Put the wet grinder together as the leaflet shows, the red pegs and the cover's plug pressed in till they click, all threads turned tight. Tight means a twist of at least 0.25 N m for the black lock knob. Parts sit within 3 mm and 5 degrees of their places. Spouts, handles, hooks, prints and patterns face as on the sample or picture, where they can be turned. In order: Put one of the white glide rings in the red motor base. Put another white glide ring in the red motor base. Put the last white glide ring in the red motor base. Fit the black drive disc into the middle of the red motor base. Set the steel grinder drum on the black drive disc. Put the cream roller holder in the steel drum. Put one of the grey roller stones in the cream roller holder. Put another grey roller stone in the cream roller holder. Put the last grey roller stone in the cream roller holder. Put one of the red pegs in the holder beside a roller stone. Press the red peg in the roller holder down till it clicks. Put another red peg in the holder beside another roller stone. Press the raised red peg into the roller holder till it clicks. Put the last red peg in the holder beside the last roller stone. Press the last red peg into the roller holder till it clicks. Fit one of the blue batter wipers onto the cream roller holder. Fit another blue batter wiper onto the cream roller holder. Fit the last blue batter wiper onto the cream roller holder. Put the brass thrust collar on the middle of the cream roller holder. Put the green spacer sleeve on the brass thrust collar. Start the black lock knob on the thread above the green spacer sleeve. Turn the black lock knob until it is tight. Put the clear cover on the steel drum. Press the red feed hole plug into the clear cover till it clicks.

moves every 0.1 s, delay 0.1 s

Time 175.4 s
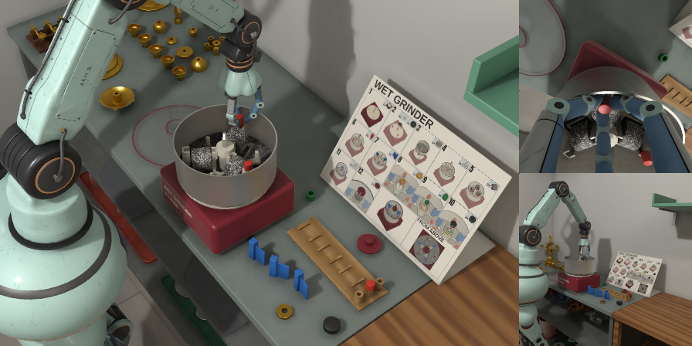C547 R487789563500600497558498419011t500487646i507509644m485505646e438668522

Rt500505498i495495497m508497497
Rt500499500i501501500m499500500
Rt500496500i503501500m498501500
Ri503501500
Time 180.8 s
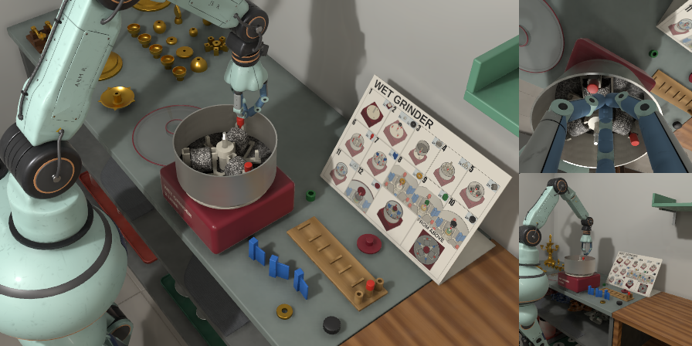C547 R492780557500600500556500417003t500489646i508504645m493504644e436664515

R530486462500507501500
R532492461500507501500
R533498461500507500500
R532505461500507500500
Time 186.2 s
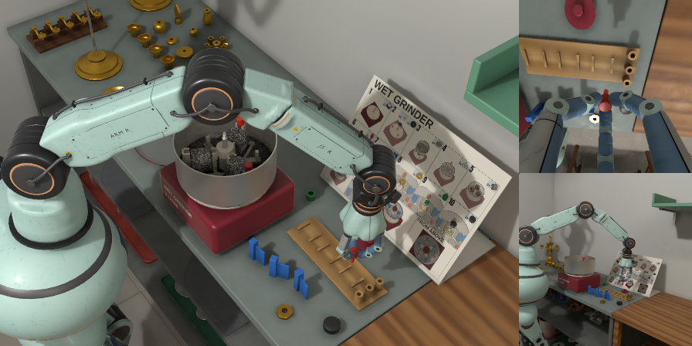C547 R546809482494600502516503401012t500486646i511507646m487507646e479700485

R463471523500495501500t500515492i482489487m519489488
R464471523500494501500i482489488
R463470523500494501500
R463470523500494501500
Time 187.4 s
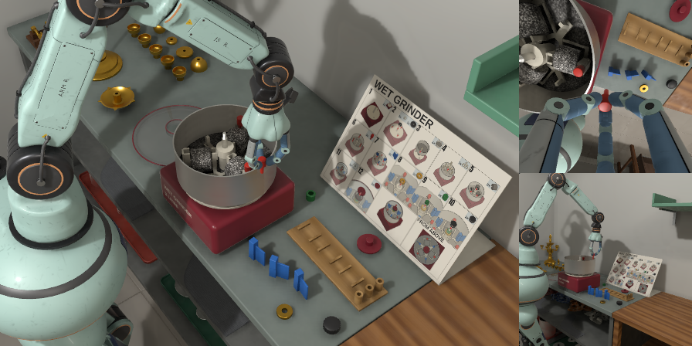C547 R498771513494600500541503409011t500486646i511507646m487507646e434659498

R457490527500494501500
R456498528501493501500
R457504528501493501500
R458511527500494501500
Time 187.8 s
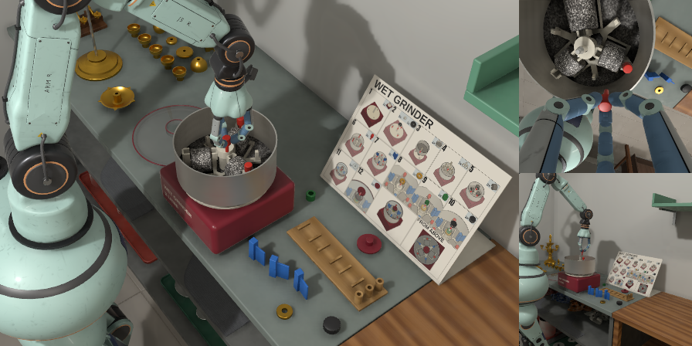C547 R479768525494600500550503414011t500486646i511507646m487507646e419653498

R460516526500494501500
R464517524501495501500
R469517521501496500500
R478513514501497500500
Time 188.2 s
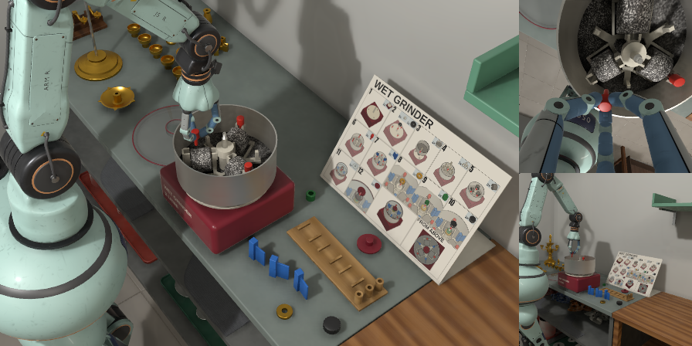C547 R462775536493600499557503418011t500486646i511507646m487507646e414652499

R487507509
R494503504t499513493i485490490m516490490
Rt499510495i488492493m513492493
hold
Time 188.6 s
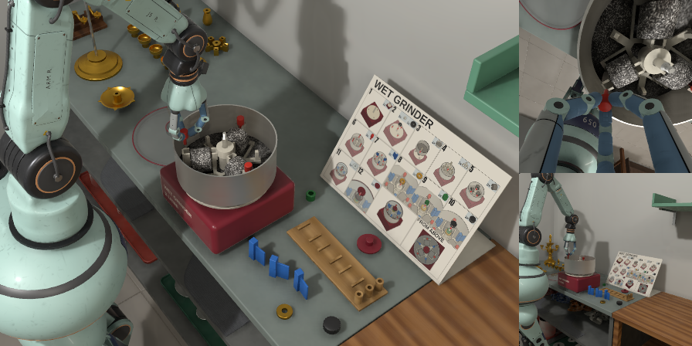C547 R457778540493600500559504419012t500486646i511507646m487507646e414652501

Rt499511495
R500501500t499513494i486490491m515490491
R500507500t499514492i484489489m517489489
R500513499501500499500t499514492
R500514499t499514492
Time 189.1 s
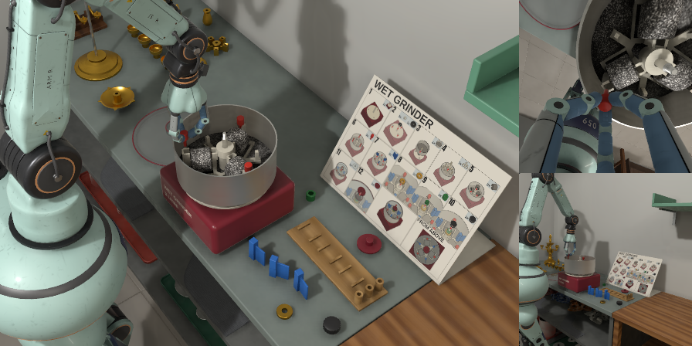C547 R457780540493600500559504419012t500486646i511506646m487507646e415653501

R500512499501500499500t499514493
R499509500501500498500
R498507500500500496500
R498507500500500496500
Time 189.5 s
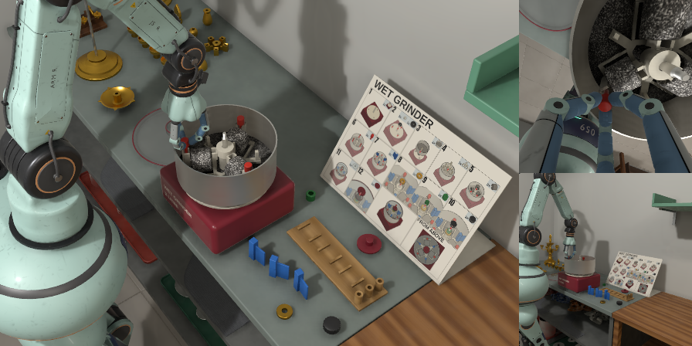C547 R457785539496600501559503419012t500486646i511506646m487507646e417654503

R498508500501500497500
R499511500501500498500t499516492i482489488m518489489
R500512500t499518490i480488486m520488486
R500511500t499520489i477487483m521485485
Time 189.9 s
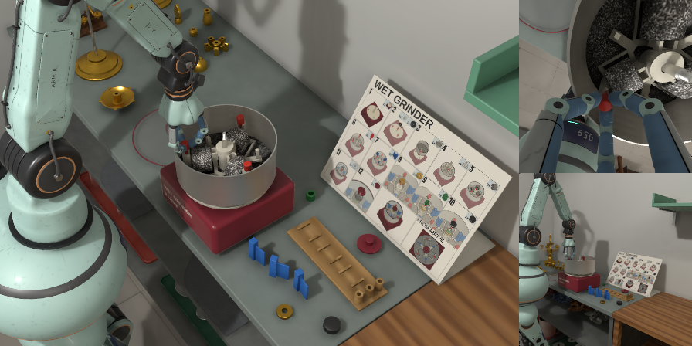C547 R456787540500600502559501419011t500486646i513506646m490508645e417654504

R499506499500500500500t499520488i474487481m519483485
Rt499520489m518482486
Rt499520489i473488482
Rt500515492i479491487m515488490
Rt500505497i492497496m505495497
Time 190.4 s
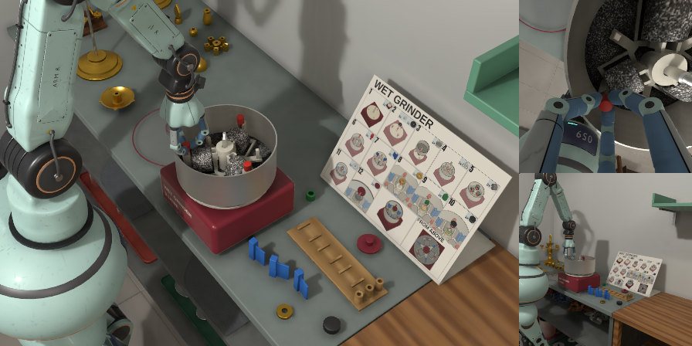C547 R457788540500600501559501420011t500487646i513505646m491509644e418654505

Rt500499500i501500500m499500500
Rt500497500i502501500m497501500
Rm497501500
hold
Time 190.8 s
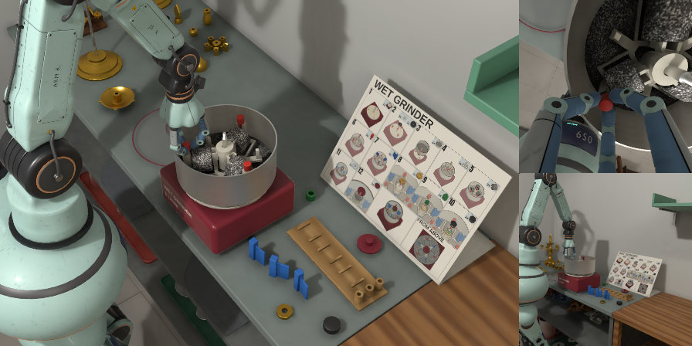C547 R457789540500600501559501420015t500484646i516505647m491510644e419654505

Rm496501501
R499499499499500502500i500501500m495501502
R500496499499500504500t500498500
R500491499t500498500i499501499m495500502
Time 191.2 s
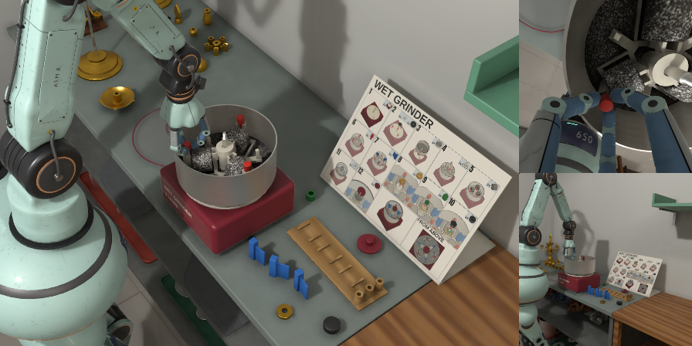C547 R457789540499600501559502419016t500484646i517506647m491511643e419655505

R500486499500500500500t500499500m495500501
R499486500499500498500m499499500
R499488500499500497500t500501500m502499500
R500493500500500498500t500500501i501501501m501499501
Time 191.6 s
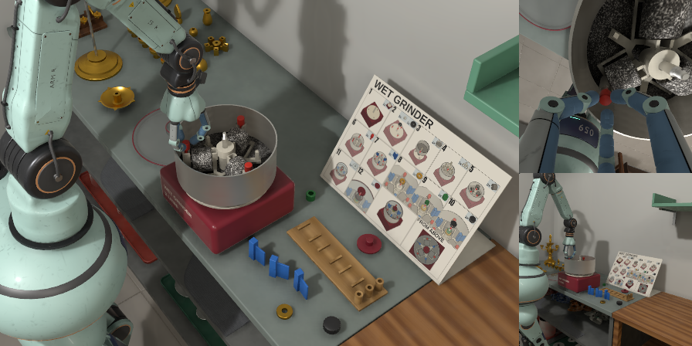C547 R456784539498600500559501419020t500482646i516507646m486511645e416653503

Rt500499501i501502501m499500501
Rm497500501
Rt500499500i501502500
Rt500505500i495499500m502497501
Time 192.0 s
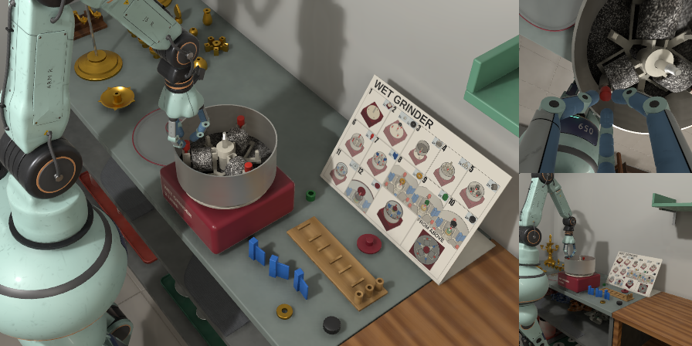C547 R457782539500600500559500419021t500482646i516508646m485510646e414653501

Rt500505500i495498500
Rt500505500m504497500
Rt500505500i496497500m505497500
Rt500505500i496497500m505497500
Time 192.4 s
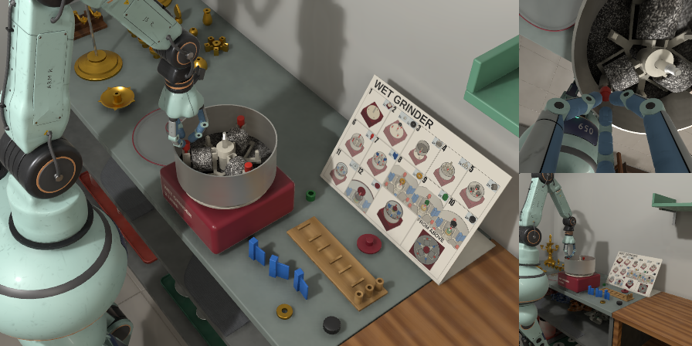C547 R457782539500600500559500419012t500487646i512507647m488507647e414653501

Rt500505500i496497500m505497500
Rt500505500i495498500m505497500
Rt500505500i495498500m505497500
Rt500501500i498499499m502498499
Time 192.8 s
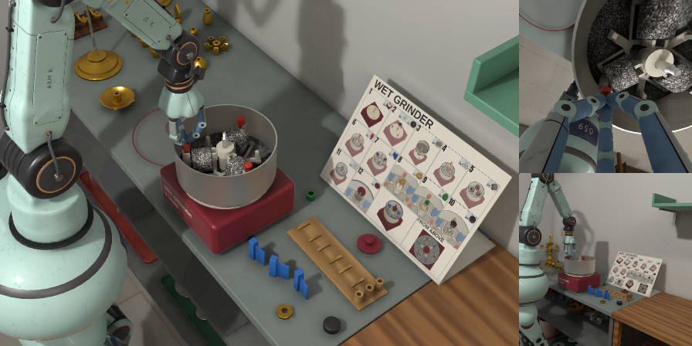C547 R457782539500600500559500419001t500492647i508505647m493504648e414653501

Rt500505497i494496496m507496496
R500501500i493496496
R500505500t500505498
R500510500t500505498
R500514500
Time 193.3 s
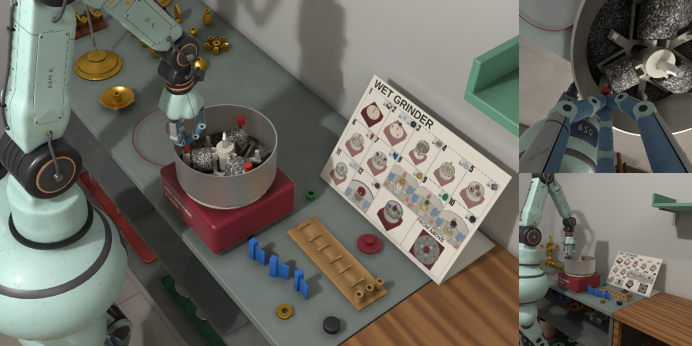C547 R457783539500600500559500419000t500493647i507504647m494504647e415653502

R499517500
R498521499t500507497i492494496m510494495
R499526499t500507497i491493495m511493494
R501521500t500508496i491493495m513492492
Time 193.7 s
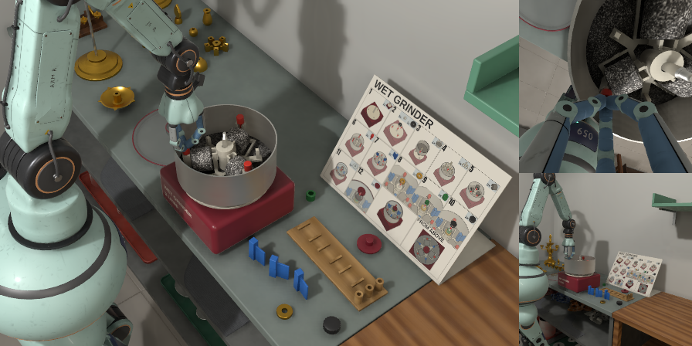C547 R456786539500600501559501419000t500494646i504505645m492505648e417654504

Rt500509496i490492495m515491492
Rt500510496i490492495m516490491
Rt500510496i489491494m517489490
Rt500511495i488491493m518489489
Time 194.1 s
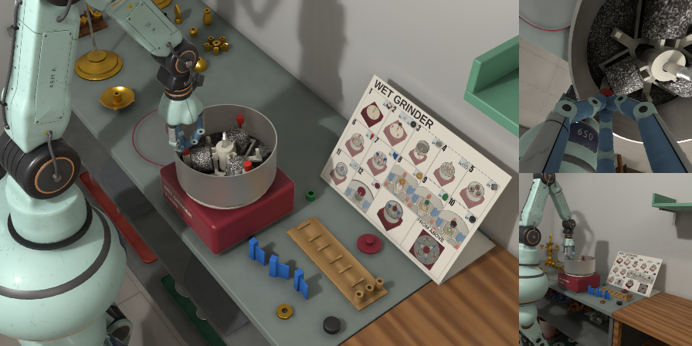C547 R456786539500600501559501419000t500494646i503505645m492506648e417654504

R503516500t500512494i487490492m519488488
R503508500t500513494i486490491m520488487
R502499500t500514493i485489490m521487486
R502492500t500515492i484489489m522487485
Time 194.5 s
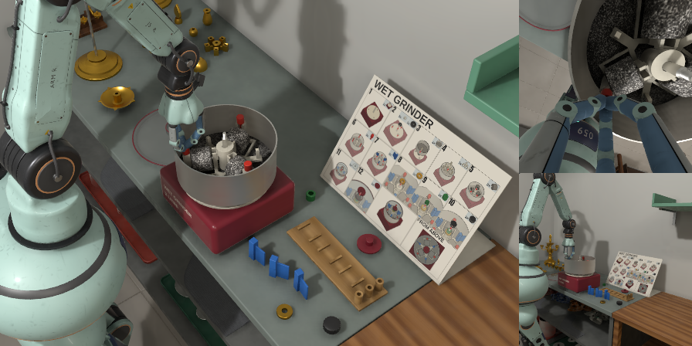C547 R456786539499600500559501419000t500494646i503504645m492505648e417654504

R501490500t500516491i483488487m523487484
R500494500m523487484
Rt500517490i481487486m524487483
Rt500518489i480487484m524486482
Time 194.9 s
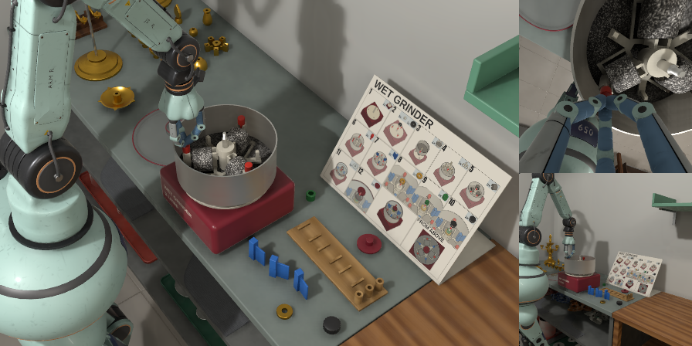C547 R456783539500600500559500419000t500494646i504504646m493503648e415653502

Rt500519488i479486483m525486480
R500496500t500515490i482488486m522488483
R501489499501500501500t500498497i499497495m505498493
R505481495502499502500t500476501i521510501m483511499
R513476487503498503500t500468501i530516502m473516500
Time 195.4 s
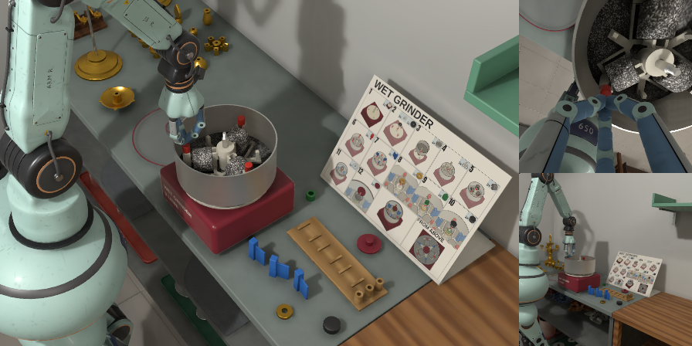C547 R457781539499600501559501419000t500493646i504503645m493503647e413652501

R521479478504498504500t500473501
R529491472504498504500t500487500
R535501468503498504500m494504500
R537504466503498503500
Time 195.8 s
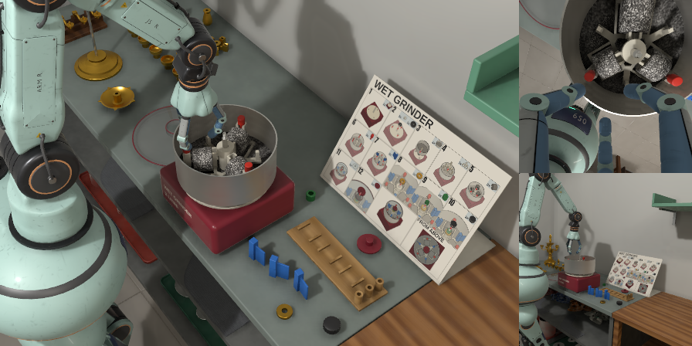C547 R465773531494600507561509422059t500461647i532518647m468518647e412651496

R536504466503498503500
R535504466503498503500
R535506466503498503500
R535511467504498503500
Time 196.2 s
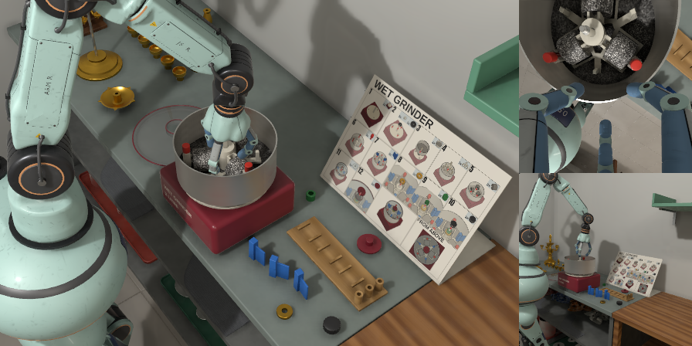C547 R481774515488599512563517424063t500461647i534519647m466520647e424654495

R530521472504498503500
R521534480504497503500
R512544489504497503500
R506548495504498503500
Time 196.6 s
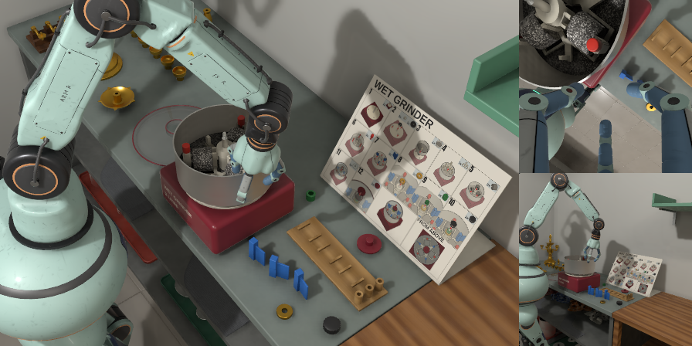C547 R493784503482597519564526428063t500461647i534519647m466520647e442662492

R502547499504499503500
R500543500503499502500
R500535500502499501500
R500524500
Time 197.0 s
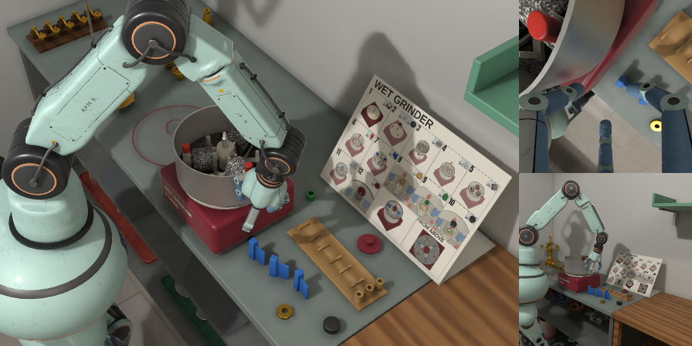C547 R495804502477594524565533431063t500461647i534519647m466520647e458673490

R499514500501500500500
hold
R500501500
hold
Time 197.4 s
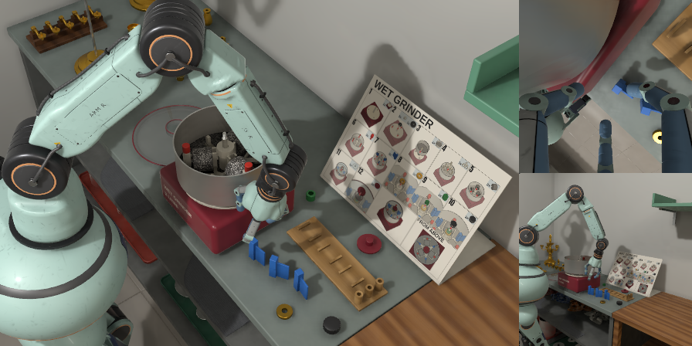C547 R494811502476594525565535432063t500461647i534519647m466520647e463678490

hold
Rt500520500i487493500m513493500
Rt500523500
Rt500532489
Rt500537475
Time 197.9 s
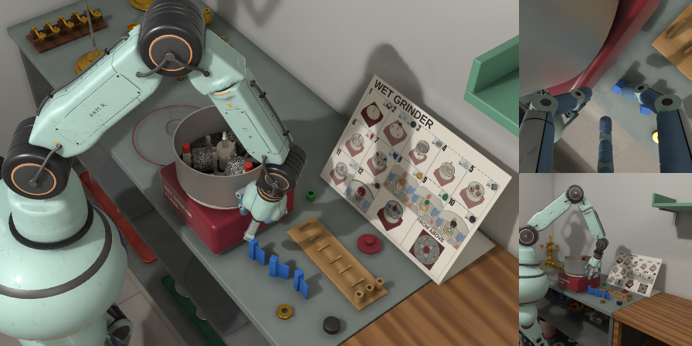C547 R495811502476594525565534432039t500476648i526515647m475515647e463678490

Rt500533473
Rt500524477
Rt500518480
hold
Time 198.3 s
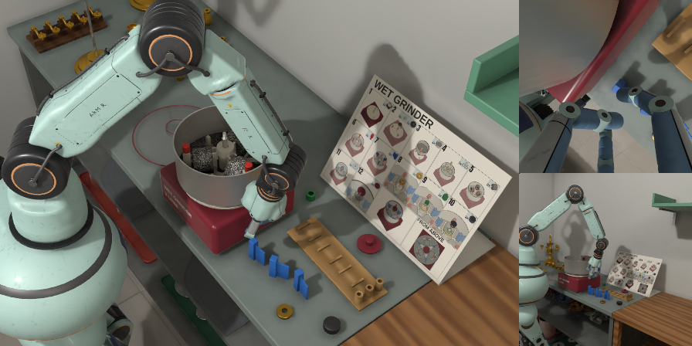C547 R495811502476594525565534432029t500518619i521512647m479513647e462678490

Rt500505489
hold
Rt500500496
Rt500499497
